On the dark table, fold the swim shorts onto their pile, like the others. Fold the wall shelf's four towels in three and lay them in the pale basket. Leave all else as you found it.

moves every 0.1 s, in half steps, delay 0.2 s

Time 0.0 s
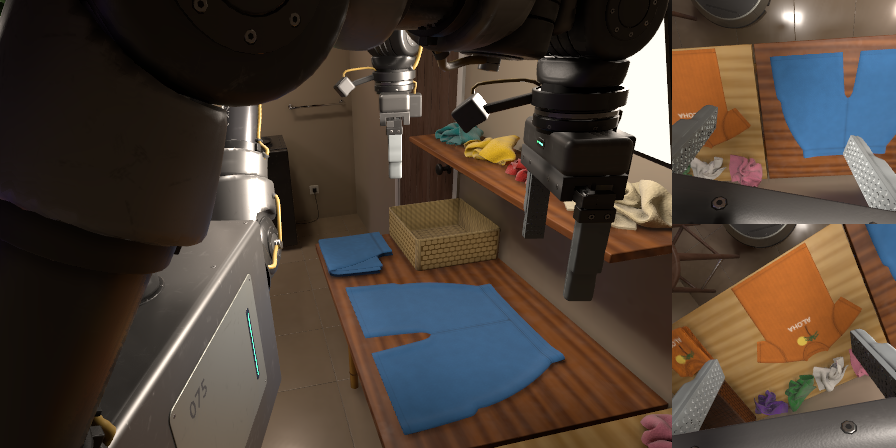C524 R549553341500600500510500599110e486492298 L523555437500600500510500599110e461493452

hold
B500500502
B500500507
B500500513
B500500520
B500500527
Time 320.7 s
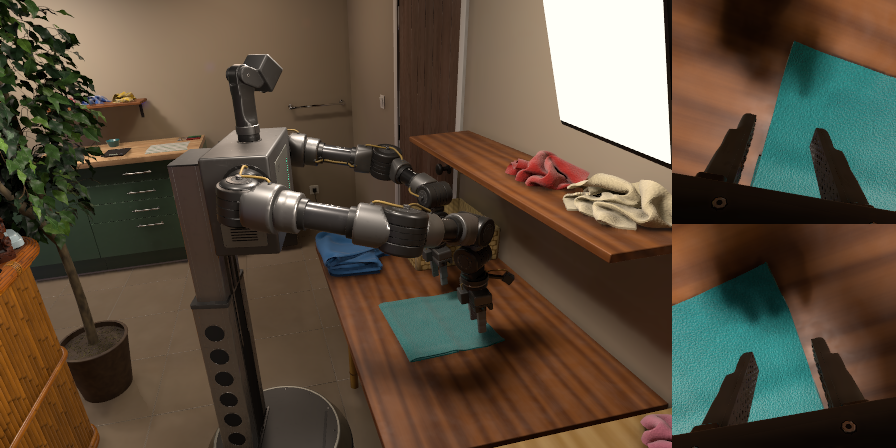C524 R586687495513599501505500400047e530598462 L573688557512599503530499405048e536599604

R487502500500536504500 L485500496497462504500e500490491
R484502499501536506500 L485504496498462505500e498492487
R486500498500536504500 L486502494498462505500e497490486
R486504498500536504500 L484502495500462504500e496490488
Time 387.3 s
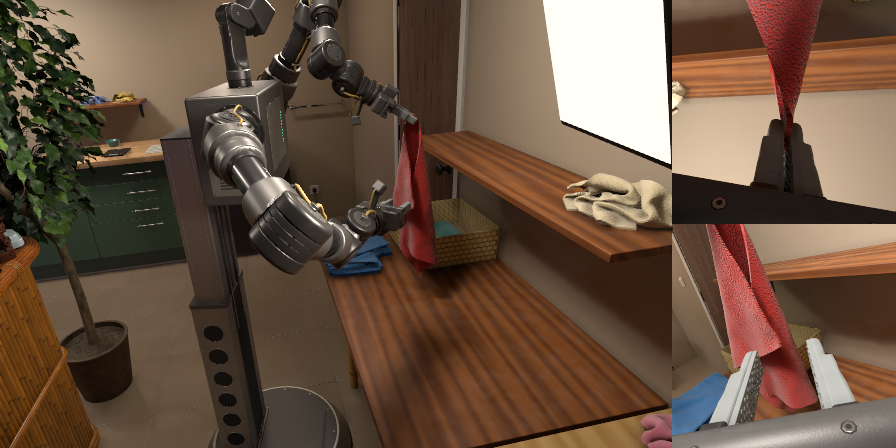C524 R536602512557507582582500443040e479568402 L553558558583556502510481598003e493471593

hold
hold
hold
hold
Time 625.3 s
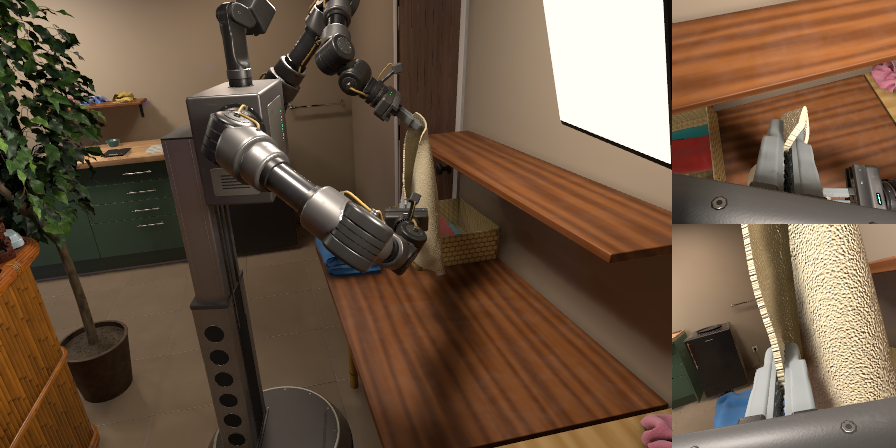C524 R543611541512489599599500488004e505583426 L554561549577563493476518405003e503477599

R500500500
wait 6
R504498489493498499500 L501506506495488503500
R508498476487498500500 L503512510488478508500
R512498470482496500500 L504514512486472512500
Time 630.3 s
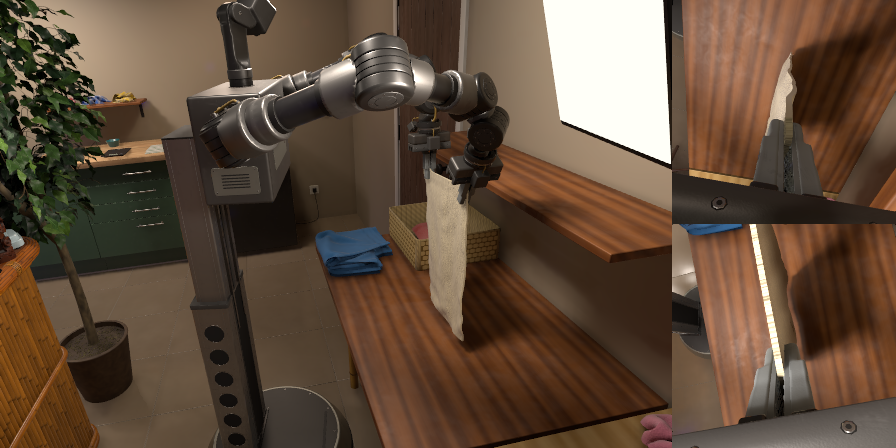C524 R572598500492590544598500518003e519516444 L563600555501600491598500517003e532515613

hold
R501500502
hold
hold
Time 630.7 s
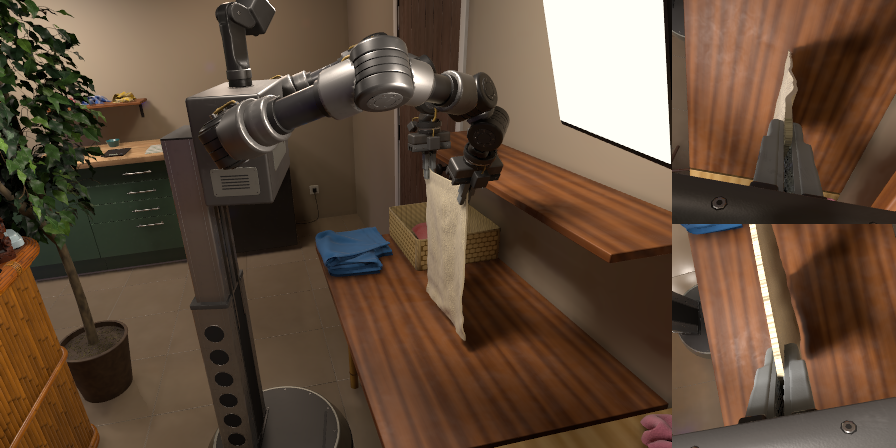C524 R572598500492590544598500518003e519516444 L563600554501600491598500517003e532515613

hold
hold
hold
hold
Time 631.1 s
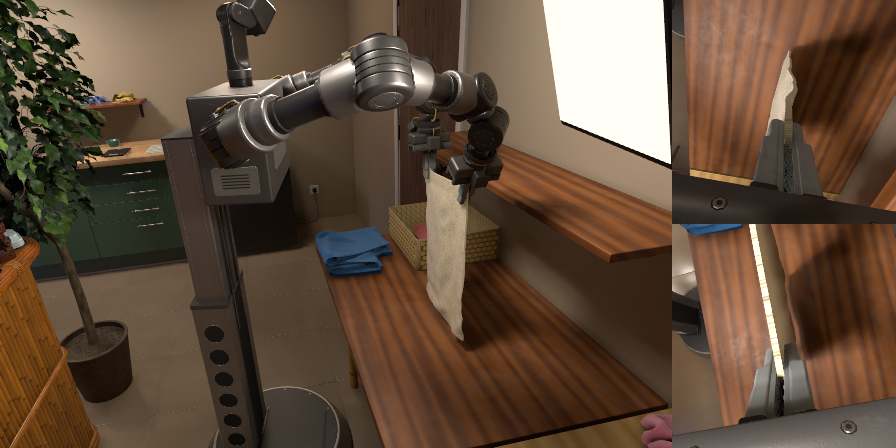C524 R572598500492590544598500518003e519516444 L563600555501600491598500517003e532515613

hold
hold
hold
hold
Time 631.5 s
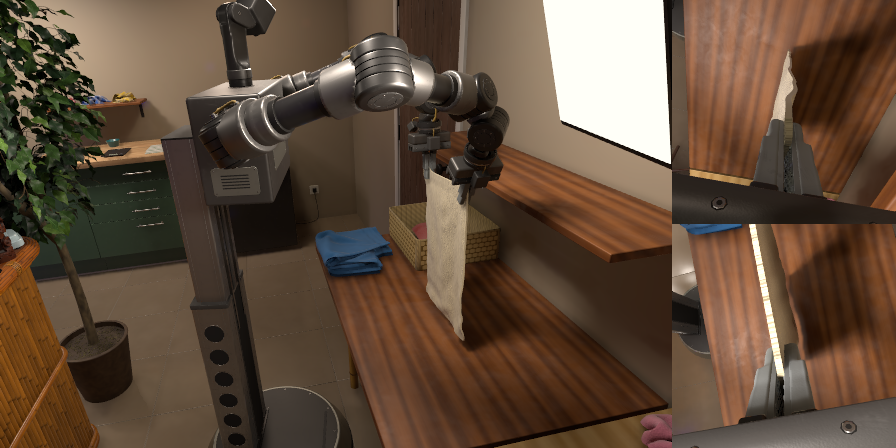C524 R572598500492590544598500518003e519516444 L563600555501600491598500517003e532515613

hold
hold
hold
hold
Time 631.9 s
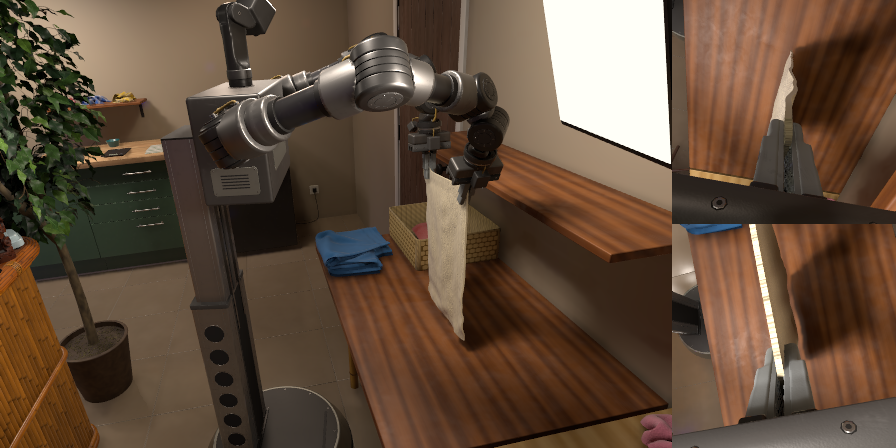C524 R572598500492590544598500518003e519516444 L563600554501600491598500517003e532515613

hold
hold
hold
R489518496500500504500 L489516501499500503500
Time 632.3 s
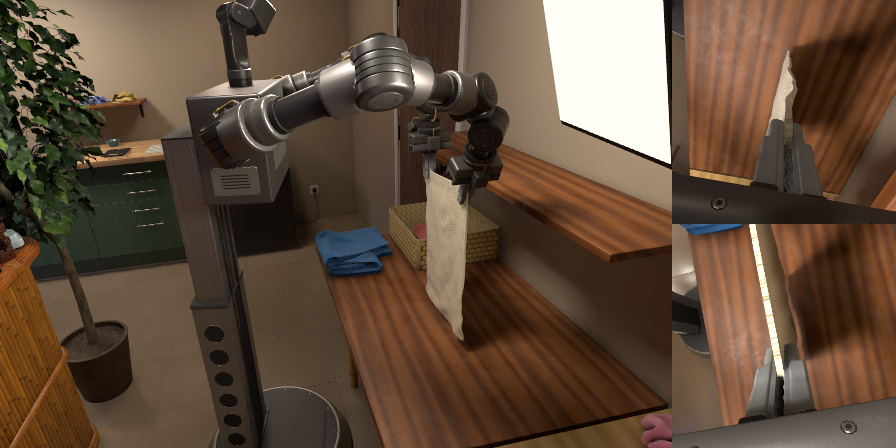C524 R572598500492590544598500518003e519516444 L563600555501600491598500517003e532515613

R479534495499500507500 L479530497499500507500
R472542494497500508500 L471538496500500509500
R468538494497500508500 L467534496500500509500
R462534492498500510500 L462530494498500510500
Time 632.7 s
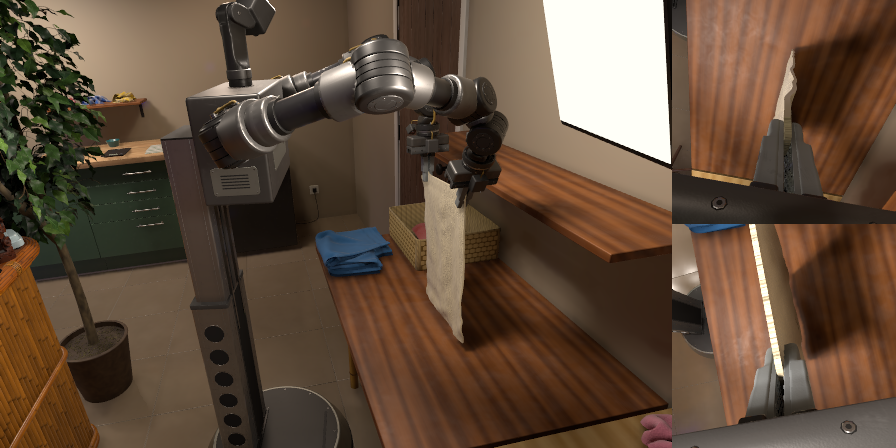C524 R570601500490589544598502518003e519518444 L561602554499600491598502517003e532517613

R460526491498500510500 L459524494498500510500
R455520491498500510500 L454522494500500509500
R451518491498500510500 L451518495499500507500e504510507
R449518492498500510500 L450516494497500508500e504510507
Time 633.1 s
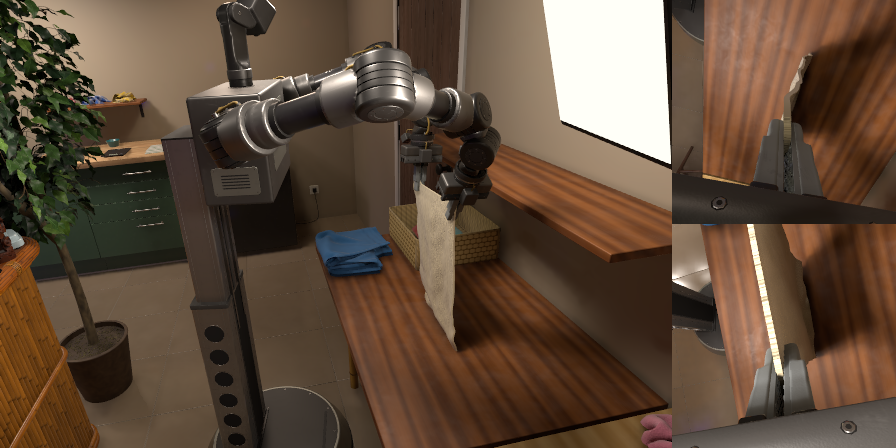C524 R564608498485589542598508517003e519521441 L554609553493599490598509517003e534522614

R448518490498500510500e490522471 L449518492498500510500
R450518489498500510500 L449520492498500510500
R453518490498500510500 L450520494500500509500
R453520490498500510500 L452518493500500509500
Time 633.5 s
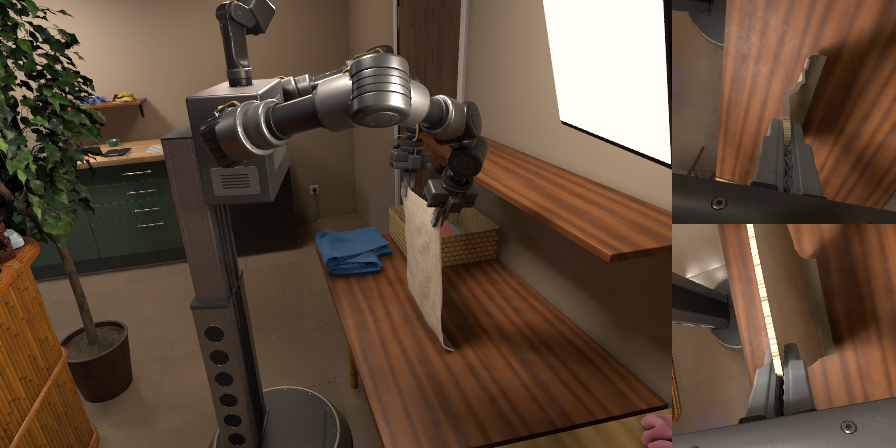C524 R554612497480589541597514517003e517523437 L544612551488599489597514517003e535524615

R451520491498500510500 L452520493498500510500
R454520492498500510500 L453520494498500510500
R456520493497500508500 L455520495498500510500
R471514495498500505500 L471512496
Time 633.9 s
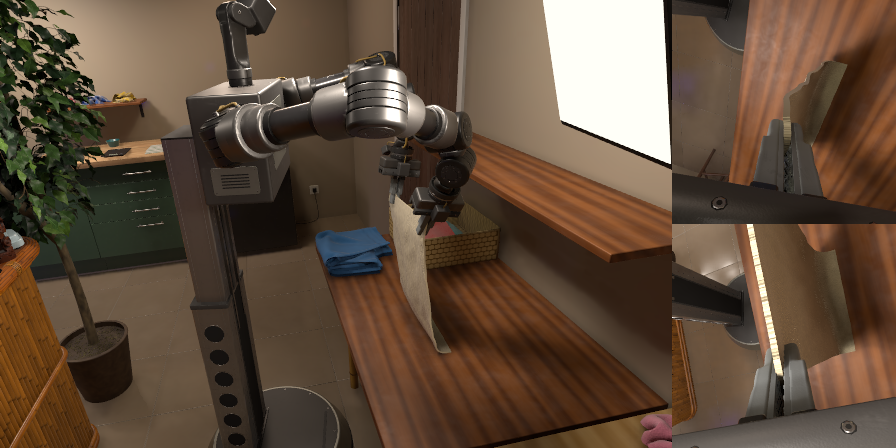C524 R545616495474588541596521517003e515527432 L535616550482598488596520518003e536529616

hold
hold
L498500501
hold
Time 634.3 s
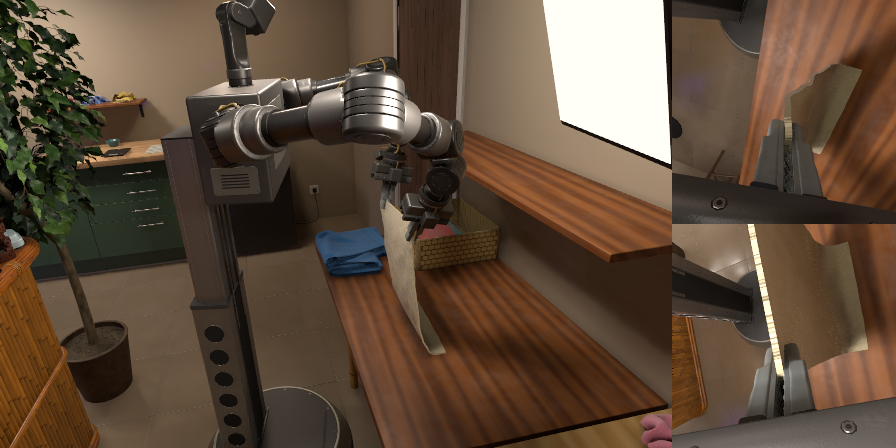C524 R539618494471587540596524517003e514528430 L529619549478597487596524517003e536532616

hold
hold
hold
hold
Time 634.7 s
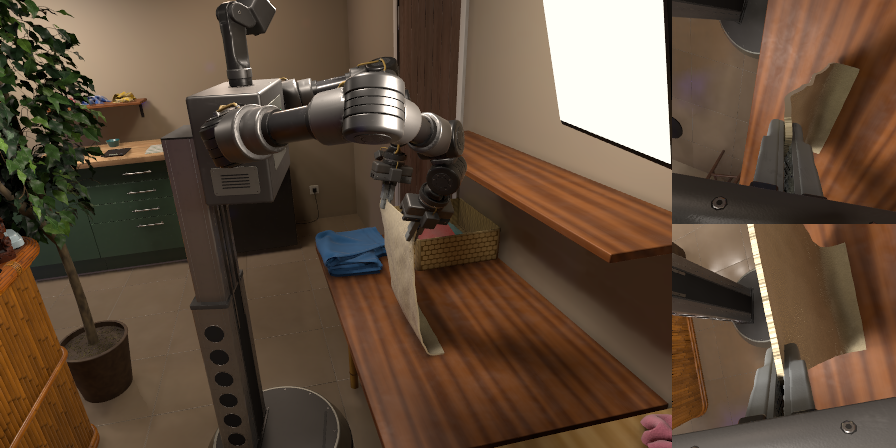C524 R539618494471587540596524517003e514528430 L529619549478597487596524517003e536532616

hold
hold
hold
hold
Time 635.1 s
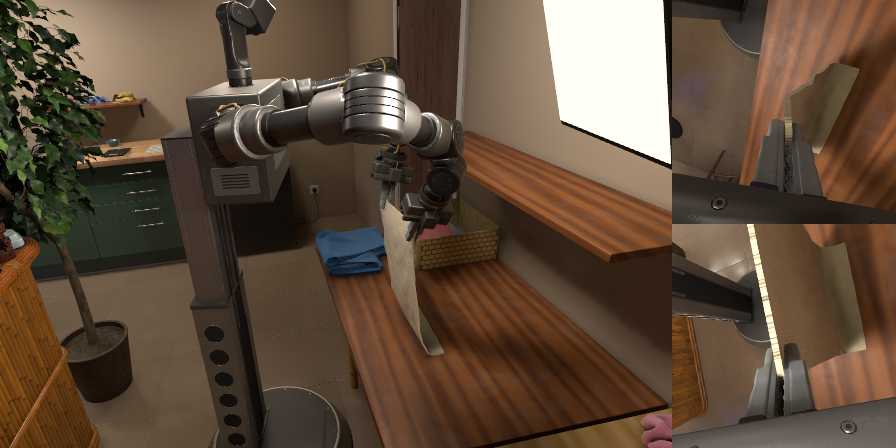C524 R539618494471587540596524517003e514528430 L529619549478597487596524517003e536532616

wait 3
R486512494499500503500 L489510496501502502500
R471524487500502504500 L480522492500504504500
R465534484500504504500 L474530488501504506500
R467534483500504504500 L473530486500504504500
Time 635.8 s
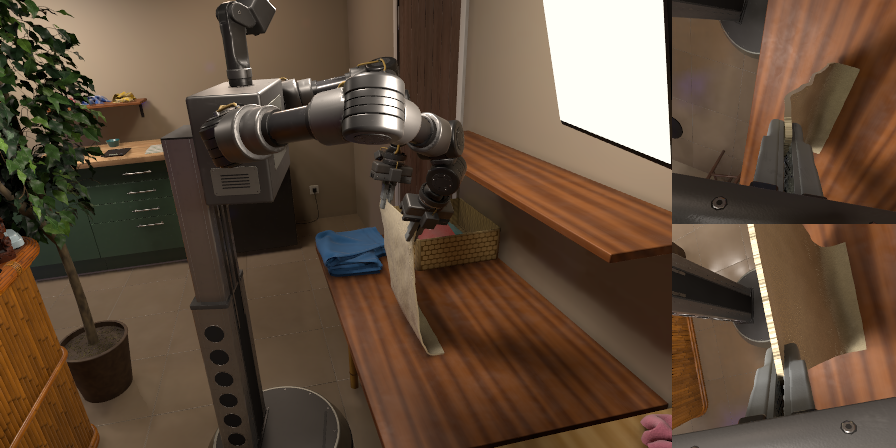C524 R538619494471587540595525517003e514529430 L528619548478597487596524517003e536532616

R468536485498504505500 L474532488500504504500
R470536488498504505500 L476534492498504505500
R471538492498502505500 L477536494498502505500e501526488
R476540492e495540489 L477538494500502504500
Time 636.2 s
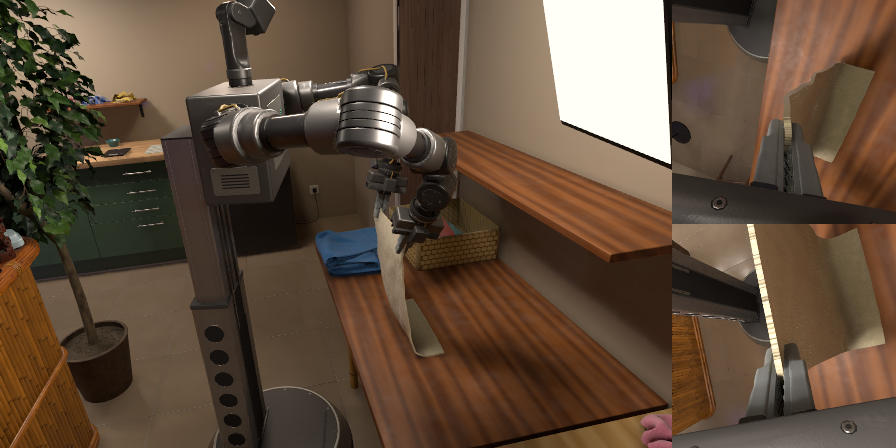C524 R532626491469586540595528514003e512533426 L523626546474596488595527514003e537538613

R477540494500500504500 L477540494500500504500
R478542491500500504500 L477542494500500504500
R479544493500500504500 L477544494
R481542494 L480544496499500503500
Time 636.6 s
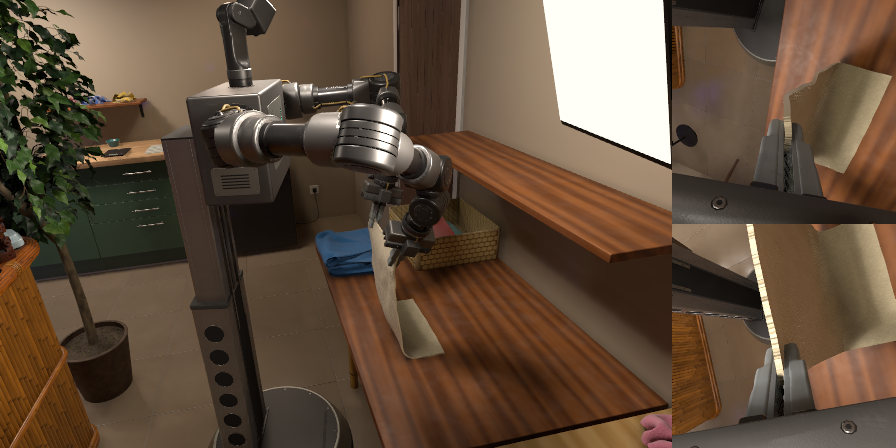C524 R527634489467585540594531513003e511540423 L519633544471595487594530513003e537544610

R489528496 L487530500
hold
hold
hold
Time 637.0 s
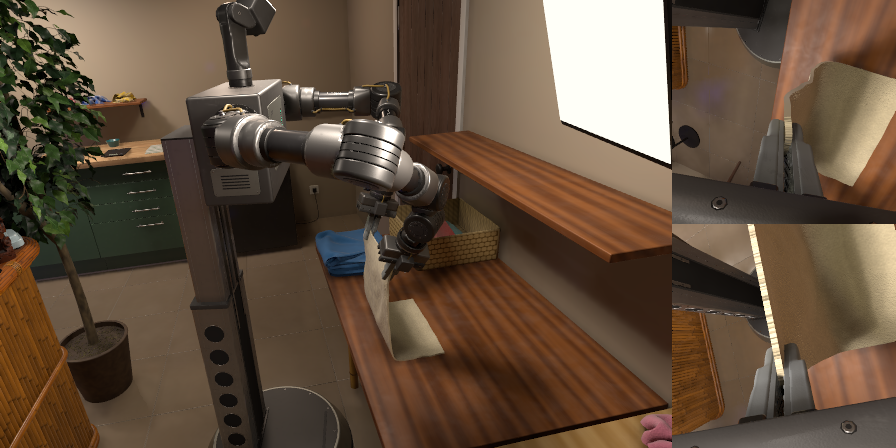C524 R523642488465585540594532513003e511546423 L515641543469594487594532513003e537551609

hold
R500498500
L501498502
Re499502498 Le502496499
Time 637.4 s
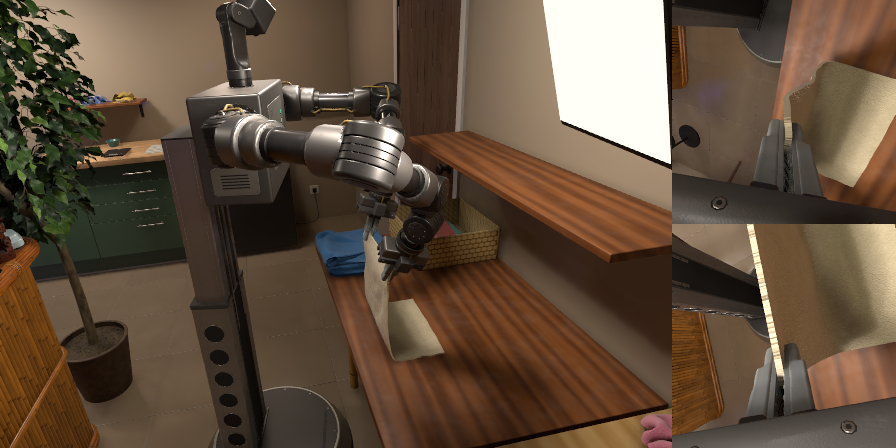C524 R523642488465585540594532513003e511546423 L515641543469594487594532513003e537551609

Re496506497 Le500498500
R500496500e496508496 L498498501e499504503
Re494508496 Le500506504
Re494510496 Le500508504
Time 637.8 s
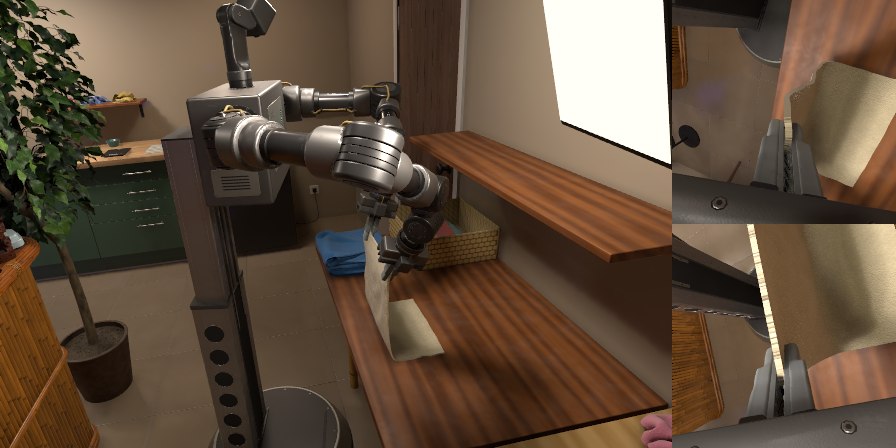C524 R523642488465585540594532513003e511546423 L515641543469594487594532513003e537551609

R499498498499500503500e493514495 Le500510504
Re493516495 Le498512505
Re491518495 Le498512505
R500498500500500500500e490518494 Le498512505
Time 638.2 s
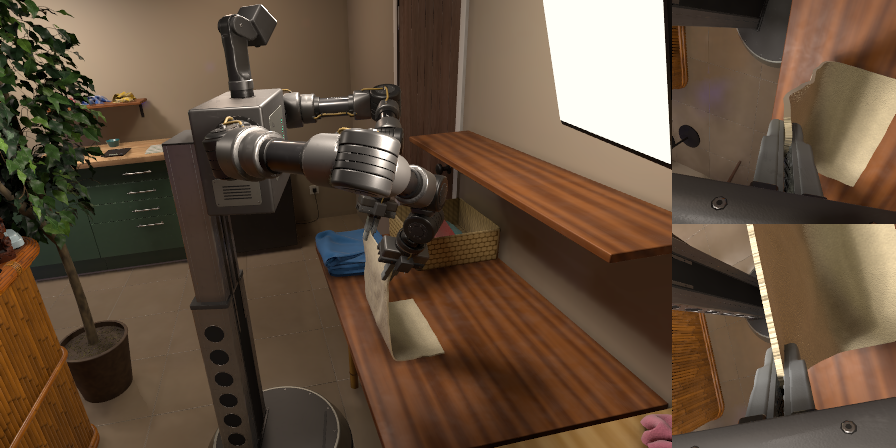C524 R523642488465585540594532513003e509549422 L515641543470594487594532513003e537552610

Re491516495 Le497512504
Re491516495 Le497512504
R500500500e491516495 Le497512504
Re492516497 Le497512504
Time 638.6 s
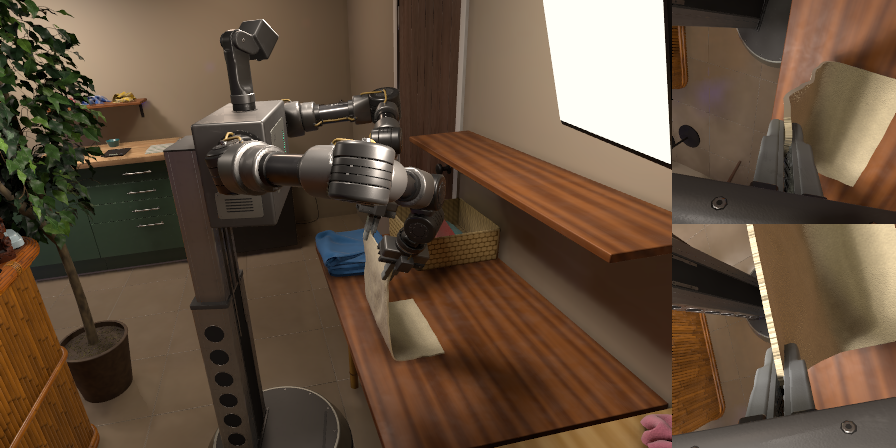C524 R523642488465585540594533513003e507552420 L515641543470594487594532513003e537555611

Re492516497 Le496510502
Re492516497 Le495510503
Re490518498 Le495512503
Re490518498 Le493514504
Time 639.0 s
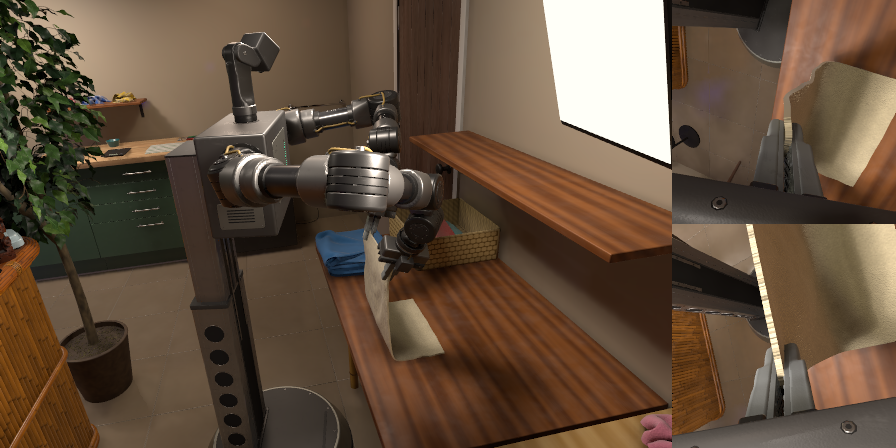C524 R523642488465585540594533513003e506555419 L515641543470594487594532513003e536557612

R500500500e490518498 Le493514504
Re493514499 Le495512503
R500500500e496510500 Le496508502
Re497506499 L500502500
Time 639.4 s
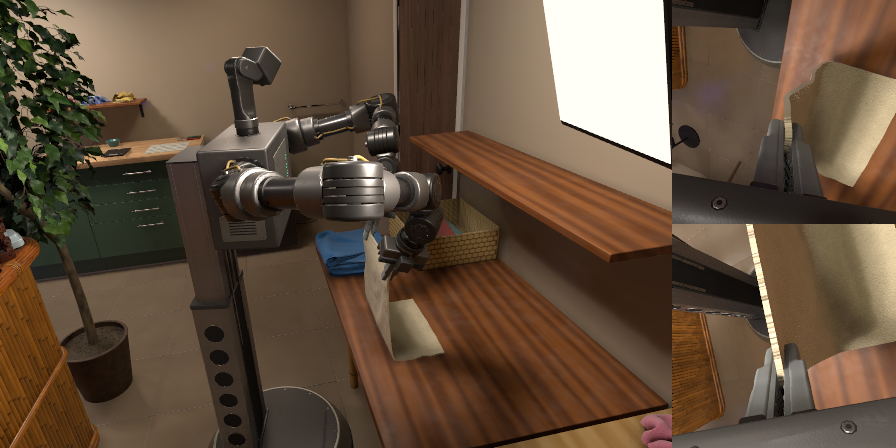C524 R523642488465585540594533513003e504559419 L515641543470594487594532513003e535560613

hold
hold
hold
hold
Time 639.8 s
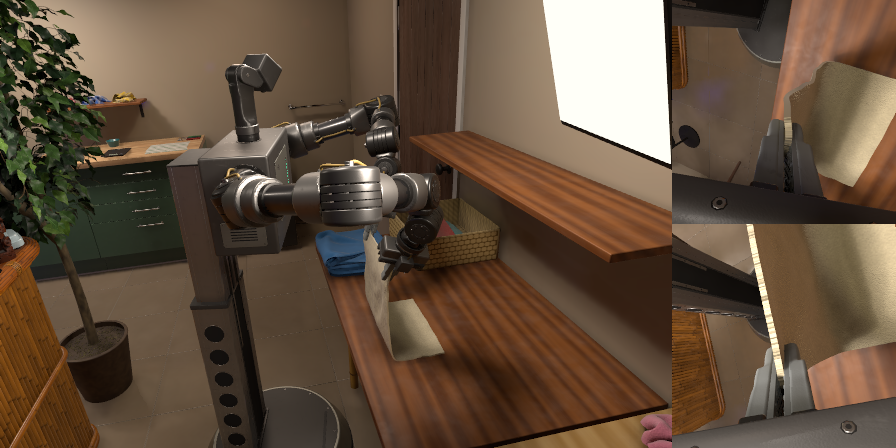C524 R523642488465585540594533513003e503561419 L515641543469594487594532513003e535561613

L499500503
hold
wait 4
R516516501500500496500 L514516502501500497500
R534530501501498493500 L531532505502500495500
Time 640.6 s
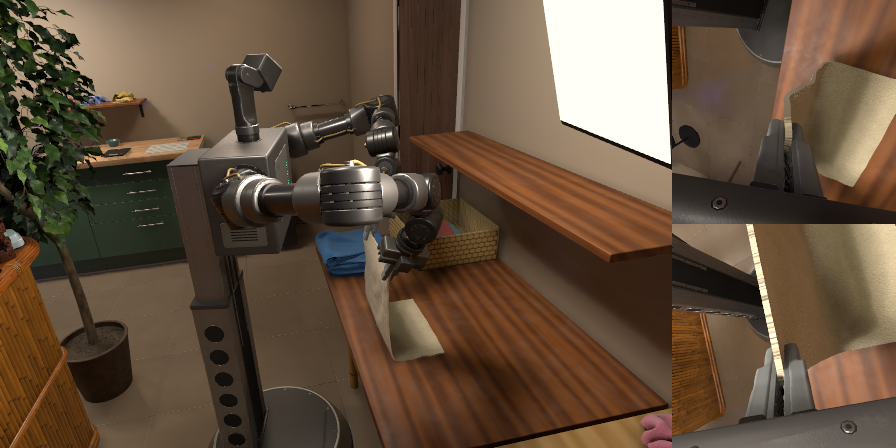C524 R523642488465585540594533513003e503561419 L515641543469594487594532513003e535561613

R546540502500498491500 L543544506503498492500
R548540503500498491500 L545544505502498490500
R546540502499500489500 L543542506502498490500
R544538503499500489500 L541542506502500490500
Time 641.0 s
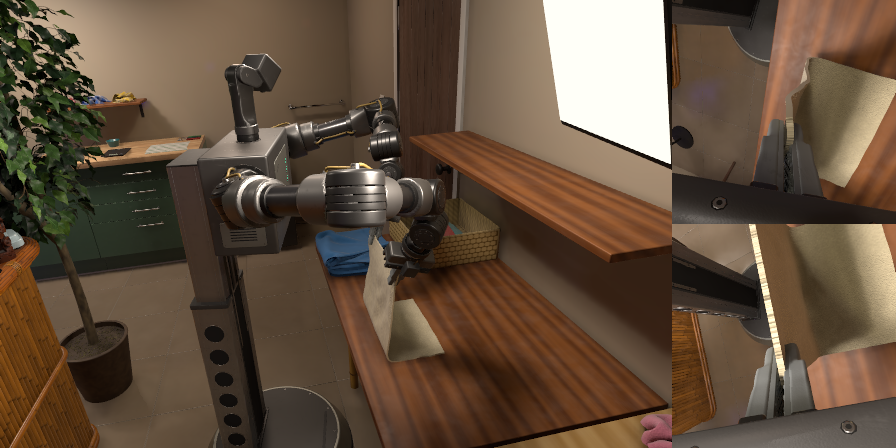C524 R528647489468586540595529514003e506563421 L520646544472595487595529514003e535564613

R542538504501498488500 L541542506502500490500
R544540503502498490500 L541542506502500490500
R545542505502500490500 L542542508502498490500
R545542505500500491500 L545542509502500490500
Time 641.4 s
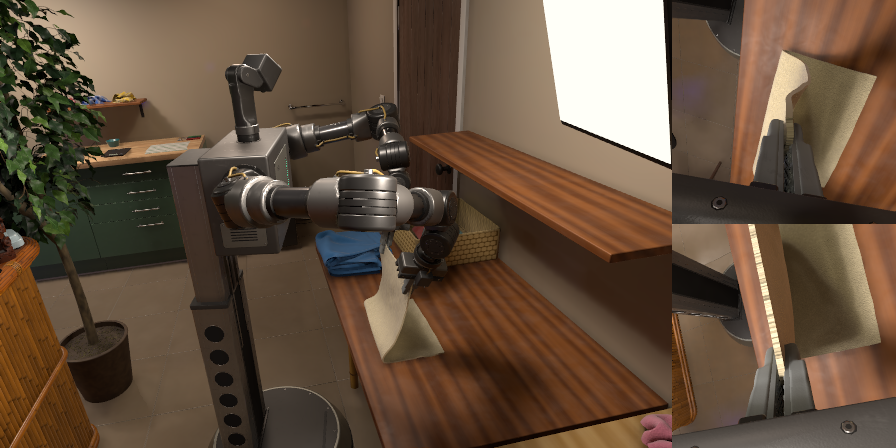C524 R537654489473588540596523515003e510567425 L528654544478597488596523514003e536568611

R543540506500500491500 L545542509502500490500
R543538506500500491500 L543542510502500490500
R543540506502500490500 L543544510503500492500e501516488
R545540505502502490500 L545544509503500492500
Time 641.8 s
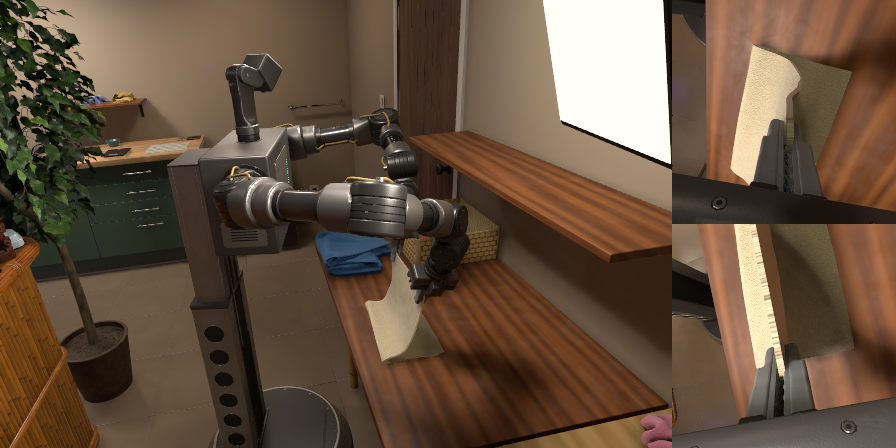C524 R546663490477589541597518516003e515572429 L537663546484598489597518515003e537572610

R545540505502502490500 L544542507502500490500
R542540504500500491500 L542542508502500490500
R541540506500500491500 L542542508502500490500
R540538505500500491500 L543540510502500490500
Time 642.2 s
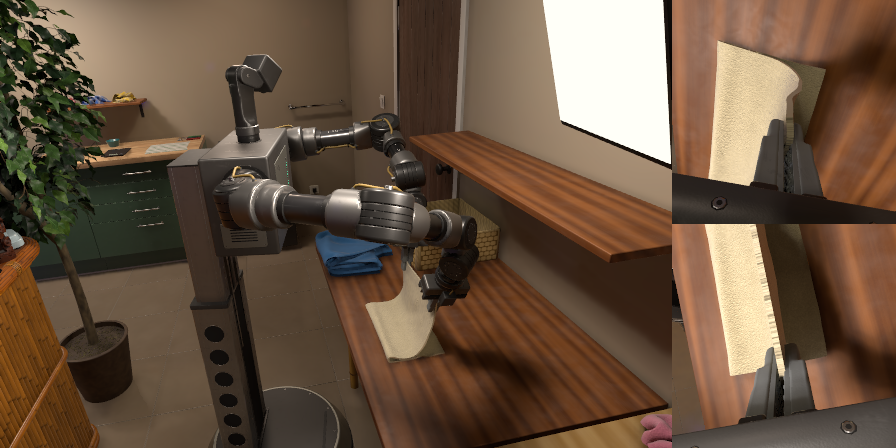C524 R554671492483589542598512515003e518577433 L545671547489599490598512515003e537576608

R540538505502500490500 L540540509502500490500
R538538504502502490500 L539538507502500490500
R538536504502502490500 L538538508503500492500
R538536504500500491500 L538538508503500492500
